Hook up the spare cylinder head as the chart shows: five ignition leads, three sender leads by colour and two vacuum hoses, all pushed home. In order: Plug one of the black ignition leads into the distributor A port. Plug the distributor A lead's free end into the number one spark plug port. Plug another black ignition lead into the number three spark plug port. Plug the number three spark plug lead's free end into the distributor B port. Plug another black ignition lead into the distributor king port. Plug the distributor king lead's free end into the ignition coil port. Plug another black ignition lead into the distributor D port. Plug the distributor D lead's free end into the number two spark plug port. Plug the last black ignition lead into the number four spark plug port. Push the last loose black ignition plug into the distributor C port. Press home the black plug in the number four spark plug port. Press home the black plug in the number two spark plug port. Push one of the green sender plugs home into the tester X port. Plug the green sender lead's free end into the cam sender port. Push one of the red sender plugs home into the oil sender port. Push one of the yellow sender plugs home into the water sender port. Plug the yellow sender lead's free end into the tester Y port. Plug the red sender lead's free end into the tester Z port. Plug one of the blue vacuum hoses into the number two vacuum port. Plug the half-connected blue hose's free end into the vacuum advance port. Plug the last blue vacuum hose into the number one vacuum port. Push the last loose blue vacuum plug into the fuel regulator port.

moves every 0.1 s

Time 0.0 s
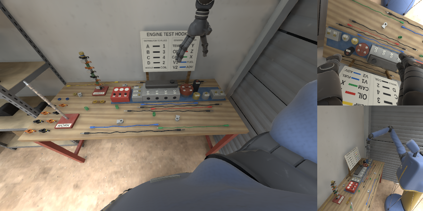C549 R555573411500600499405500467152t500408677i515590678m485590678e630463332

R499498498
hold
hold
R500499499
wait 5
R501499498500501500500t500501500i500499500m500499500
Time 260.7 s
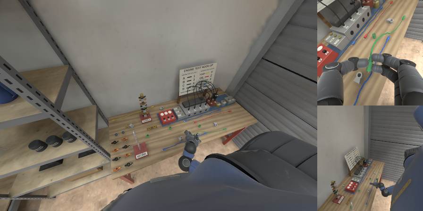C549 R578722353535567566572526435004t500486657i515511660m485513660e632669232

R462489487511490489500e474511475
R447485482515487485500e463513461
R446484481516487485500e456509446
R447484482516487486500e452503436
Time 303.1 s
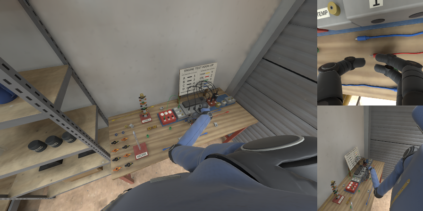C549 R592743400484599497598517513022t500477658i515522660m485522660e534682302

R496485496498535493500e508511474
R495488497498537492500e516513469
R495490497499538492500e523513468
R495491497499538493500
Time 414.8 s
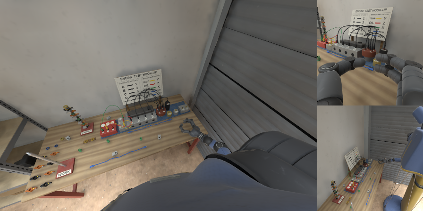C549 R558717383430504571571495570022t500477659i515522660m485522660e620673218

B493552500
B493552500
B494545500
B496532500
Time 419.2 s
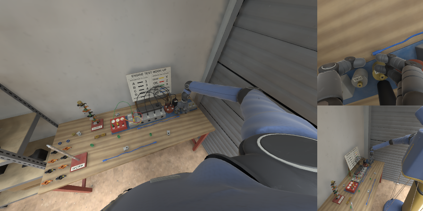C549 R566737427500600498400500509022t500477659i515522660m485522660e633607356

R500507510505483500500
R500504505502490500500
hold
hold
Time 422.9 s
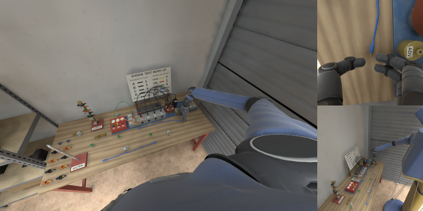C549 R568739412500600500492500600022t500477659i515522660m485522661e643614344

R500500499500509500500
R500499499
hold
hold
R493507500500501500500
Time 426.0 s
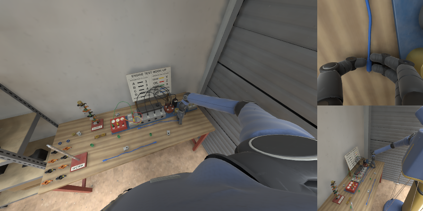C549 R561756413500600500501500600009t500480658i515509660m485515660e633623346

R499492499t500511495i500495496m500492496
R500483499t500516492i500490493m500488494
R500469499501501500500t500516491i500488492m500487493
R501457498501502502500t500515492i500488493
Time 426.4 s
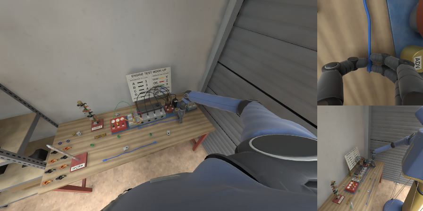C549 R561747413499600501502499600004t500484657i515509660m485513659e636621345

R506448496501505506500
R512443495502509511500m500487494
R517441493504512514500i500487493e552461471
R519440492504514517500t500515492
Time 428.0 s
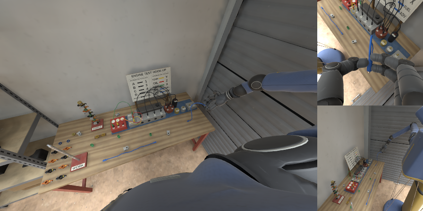C549 R599663388448583521536500593003t500485658i515509660m485513660e688529293

R532490493502500505500
R518520525504511509500
R508541545506517513500
R507546550509519516500
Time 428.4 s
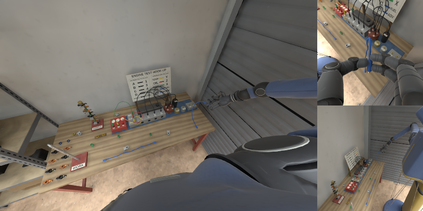C549 R607671399441573534550500587003t500485658i515509660m485513660e688530292

R506544549512520517500
R505541548514520517500
R504539545516520516500
R504538543517520515500
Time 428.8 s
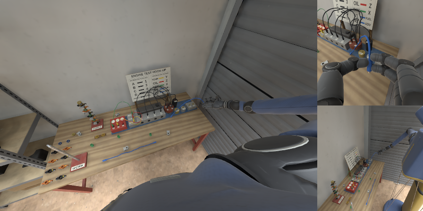C549 R608688420439550561571500570003t500485658i515509660m485513660e687554301

R503536541517519513500
R503535538516517511500
R502533536516516510500
R502532533515516509500
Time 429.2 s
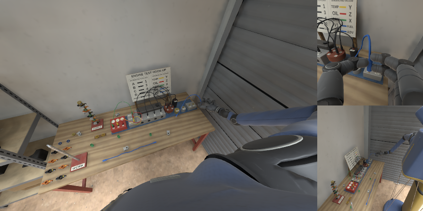C549 R610702437449526582585500553003t500485658i515509660m485513660e680583309

R501531530514515508500
R501531528514514507500
R500532528513512505500
R498533528511511503500
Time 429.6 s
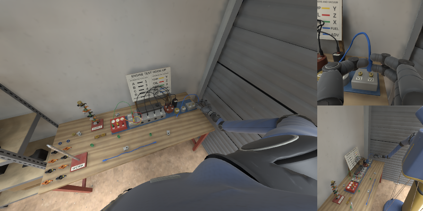C549 R611715450461506592592500539003t500485658i515509660m485513660e666614313

R496531529509509501500
R492527529506506499500
R491520527503503498500e462543504
R492512519501502498500e474531500
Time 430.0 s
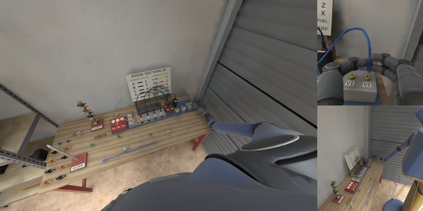C549 R609725461466500594594497534003t500485658i515509660m485513660e650635316

R495507509e484520499
R498501504500501499500
R500500500500501499500
hold
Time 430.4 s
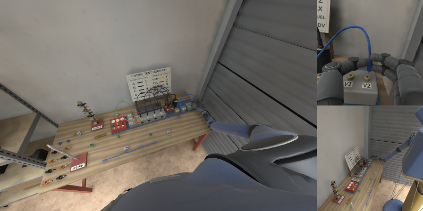C549 R608727464467500594594495533003t500485658i515509660m485513660e646639316

R499498499
hold
hold
hold
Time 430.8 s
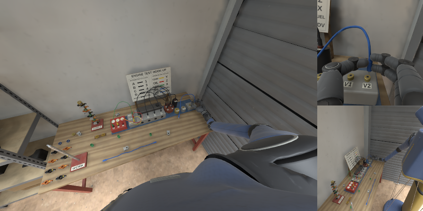C549 R608727464467500595594495533003t500485658i515509660m485513660e647639315

R500497500
hold
hold
R499498498
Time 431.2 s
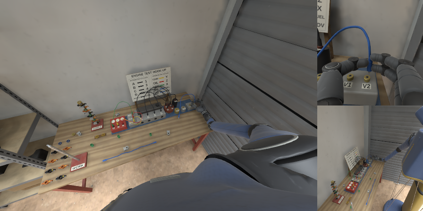C549 R608727464467500595594495533003t500485658i515509660m485513660e647639316

hold
R499502499500500503500
R499507499500500507500e481524493
R498508498500500507500e480526491
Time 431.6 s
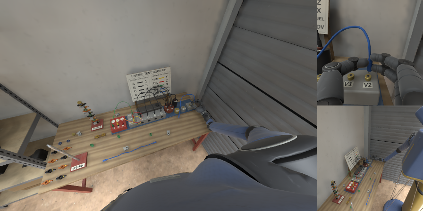C549 R608730464467498594594501533003t500485658i515509660m485513660e644643314

R499505498e486518493
R499501501e490512498
R499502501e490512499
R499502500e489511499
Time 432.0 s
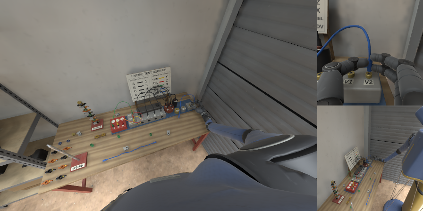C549 R608731465467498594594502533003t500485658i515509660m485513660e641647312

R499502499e490510498
hold
hold
hold
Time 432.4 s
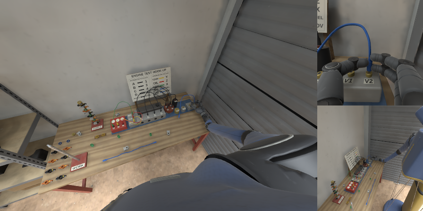C549 R608732465467498594594502533003t500485658i515509660m485513660e640649311

hold
R499501498
R499503498e490510498
R499504498e489512496
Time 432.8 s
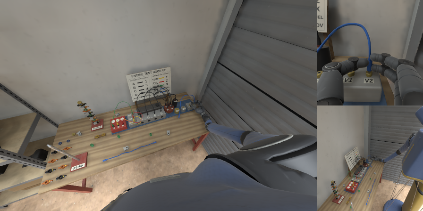C549 R608733465467498594594502533003t500485658i515509660m485513660e639650311

R500505498e489512497
R499506498e488512498
R499507498e489511498
R500507498e490510498
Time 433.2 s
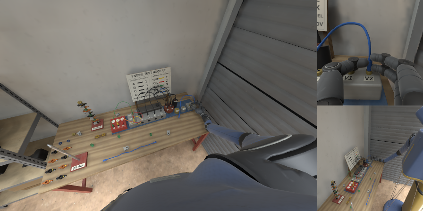C549 R608734465467498594594502533003t500485658i515509660m485513660e637653309

Rt500516491i500486492m500486493e492509497
R499501498
R499498498
hold
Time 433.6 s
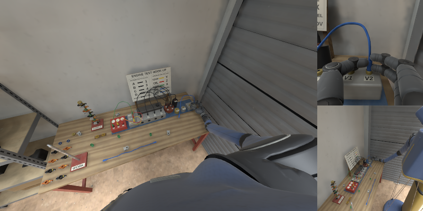C549 R608734465467498595594502533003t500485659i515509660m485513660e638653308

hold
hold
hold
Rt500514491i500488493m500487493e493506498
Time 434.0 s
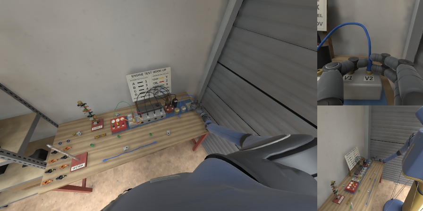C549 R608734465467498595594502533003t500485659i515509660m485513660e638653307

Rt500506495i500497496m500495496
Rt500496499i500508499m500505499
Rt500492500i500512500m500509500
Rt500492500i500513500m500509500
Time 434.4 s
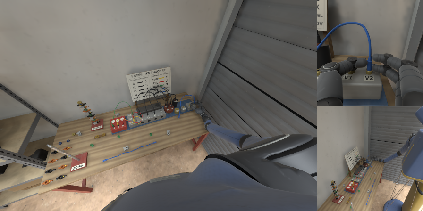C549 R608734465467498594594502533011t500482658i515514659m485516659e637654306

Rt500494501i500508501
Rt500498500i500503500m500502500
hold
Re495506499
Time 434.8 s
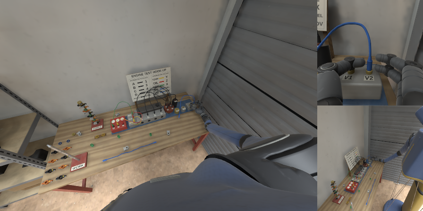C549 R608734465467498594594502533023t500476658i515522660m485522660e637654306

R500498498
R501497494e497506493
R503495488e502505487
R506491479e512500480
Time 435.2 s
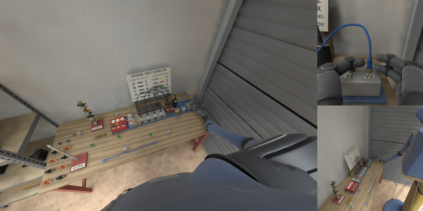C549 R609734461467498595595502533023t500477658i515522660m485522660e638655301

R510483470
R511478469496502498500
R508480476488506495500e545466474
R501484486480509493500e542463479
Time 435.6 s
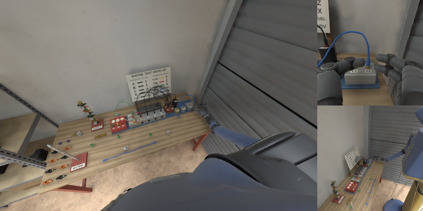C549 R613727451474511596596502526023t500477658i515522660m485522660e654645290

R493492491474510492500e533467488
R481498490472511493500e520478494
R464504481471511495500e501503489
R450506472471511497500e489517491
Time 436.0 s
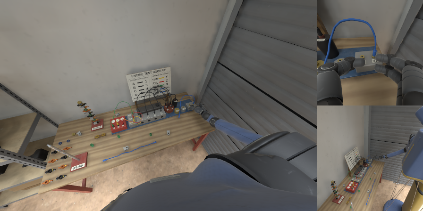C549 R605728447489544589599501512023t500477658i515522660m485522660e663638284

R444508467472511498500e482520503
R442507468474511499500e476523513
R441510468476510500500e466532515
R447509472479509501500e459537512
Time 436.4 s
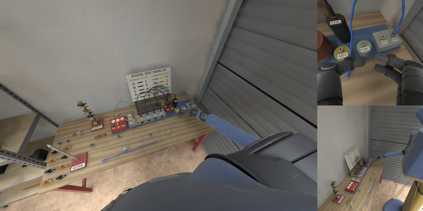C549 R580733431503576565600500495023t500477658i515522660m485522660e653648286

R458507478484507501500e459535508
R467506483487506501500e459533504
R471507484489506502500e452539498
R473507486490506502500e443544492
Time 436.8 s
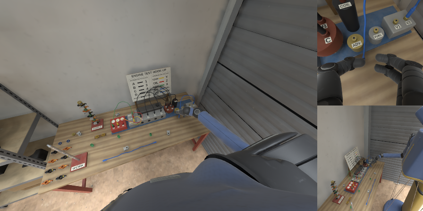C549 R567736423507586551599500486023t500477658i515522660m485522660e638662287

R477511488492506501500e443541488
R483511492494506501500e453530490
R490508495e472517495
R495502498499502500500e490506500
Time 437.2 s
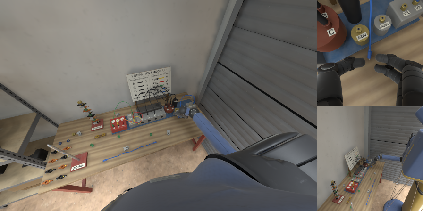C549 R562740420509589544598500480023t500477658i515522660m485522660e621674282

hold
hold
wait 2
R499499499
hold
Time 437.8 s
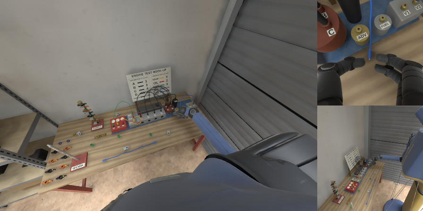C549 R561740420509589544598500479023t500477658i515522660m485522660e620675283

hold
R500507504502500500500e508495503
R500515509505499499500e513491505
R501521512506499499500e512492505
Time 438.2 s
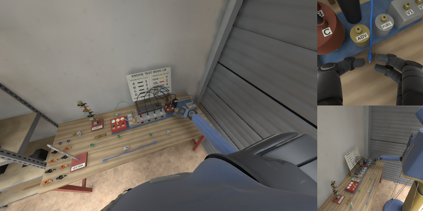C549 R562745423510588547598500480023t500477658i515522660m485522660e622673284

R502521513506499499500e506496504
R502518511e496502500
R502513508e488507496
R501508504e488508495
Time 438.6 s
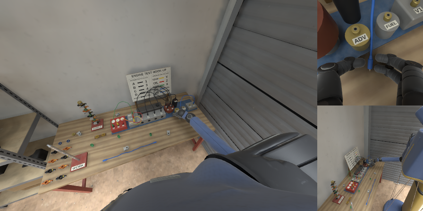C549 R562752428510586551598500480023t500477658i515522660m485522660e620674284

R501505502e491506496
Re495503498
hold
R499499499501500499500
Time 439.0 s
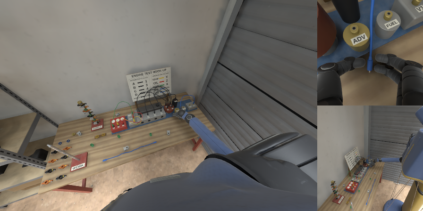C549 R563753428510585551598500481022t500477658i515522660m485522660e618675283

hold
hold
Rt500505500i500496500m500496500e493504496
Rt500506500i500495500
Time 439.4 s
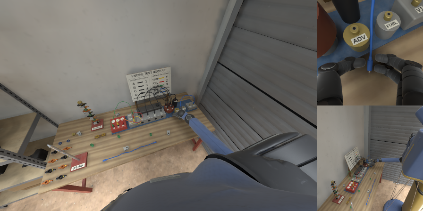C549 R562753428510585551598500481019t500479658i515520660m485520659e618676283

Rm500495500e490507494
Rt500504500i500495500m500496500
Ri500495500m500496500e492505496
Rt500502500i500495500m500496500
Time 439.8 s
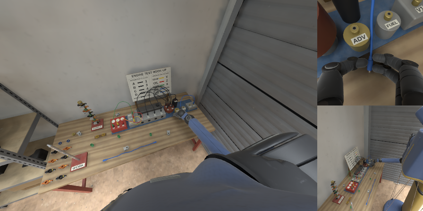C549 R563753429510585551598500481009t500483658i515514660m485516660e615678281

Rt500498500i500495500m500501500
Ri500495500
Ri500495500
R500497499t500503499i500499499m500498500
